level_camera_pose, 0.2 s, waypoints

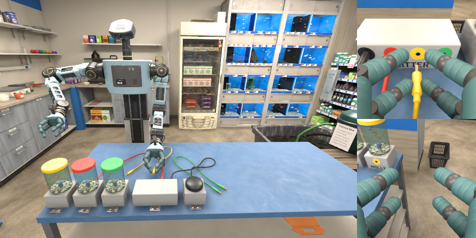R -647 369 759, 22 33 -92, -97 0 -23, 36, tips 19 -26 131, 19 26 131, -19 27 131, -19 -26 131. L -107 482 633, 4 32 -95, -100 1 -4, 15, tips 19 16 131, 19 -16 131, -19 -11 129, -19 12 130. Base. Camera 1411, 0 35 94, 100 -1 0
R338592440522533408403500477036t500500500i500500500m500500500r500500500 L473621408504532405400501496015t500500500i500500500m500500500r500500500 B500500500

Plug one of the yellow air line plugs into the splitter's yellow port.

Rr500499500 L473622407504532405400501496015m500514493r499485493
